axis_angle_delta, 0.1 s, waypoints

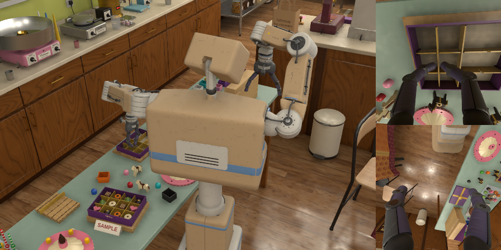R 386 -139 443, 0 0 -100, 0 100 0, 126, tips 0 -74 146, 0 74 147. L 363 520 47, -6 1 -100, 97 -24 -6, 8, tips 0 13 146, 0 -12 146. Base. Camera -1256 -324 1298, 80 26 -54, 30 -95 -3

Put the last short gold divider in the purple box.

right position: 0.0 0.0 0.0; rotation: 0.65 -0.75 -0.05 0.1
left position: -2.1 0.8 4.2; rotation: 0.83 0.55 -0.06 0.3; gripper: 0.8; thumb: 0.0 0.0 0.0; index: 0.0 0.0 0.0
base: 0.0 0.0 0.0
